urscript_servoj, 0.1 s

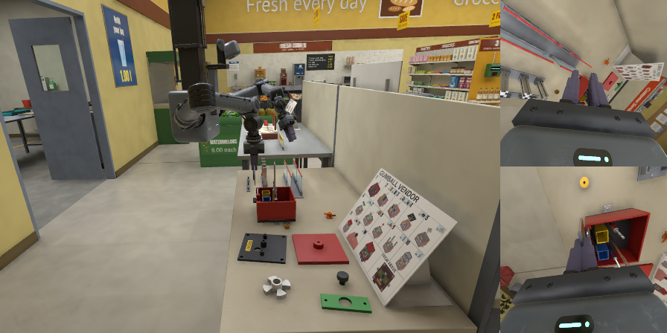R joints 124 55 -120 132 -76 13 -118, 367 -259 207, 0 1 -100, 98 20 0, 4. L joints 112 39 -104 114 -52 0 28, 526 53 277, 37 -43 -82, 53 -63 57, 20. Torso joints 358. Base. Camera 603 -1495 631, -19 93 -32, 98 19 -3
servoj([2.1660, 0.9555, -2.0949, 2.3035, -1.3269, 0.2347, -2.0574]) # right
rq_move(244) # right
servoj([1.9473, 0.6800, -1.8150, 1.9858, -0.9037, -0.0071, 0.4937]) # left
rq_move(200) # left
set_torso([0.358])
set_base([0.000, 0.000, 0.0000])

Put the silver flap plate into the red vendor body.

servoj([2.1945, 1.0663, -2.1509, 2.2181, -1.3761, 0.2129, -2.2573]) # right
rq_move(255) # right
servoj([1.9456, 0.6792, -1.8163, 1.9848, -0.9029, -0.0086, 0.4925]) # left
set_torso([0.359])
set_base([0.000, 0.000, -0.0003])
